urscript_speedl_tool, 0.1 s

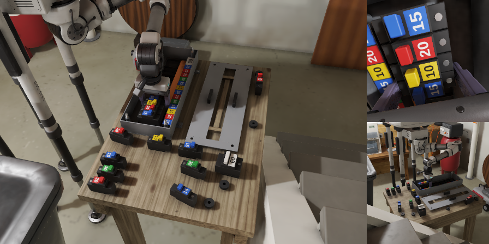R -129 822 827, 0 100 1, -97 0 24, 79. Base. Camera 856, -3 74 67, 100 4 0

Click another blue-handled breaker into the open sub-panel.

speedl(in_tool([0.010, 0.003, -0.021, 0.00, 0.00, 0.00]), a=5)
rq_move(71)
set_base([0.000, 0.000, 0.00])
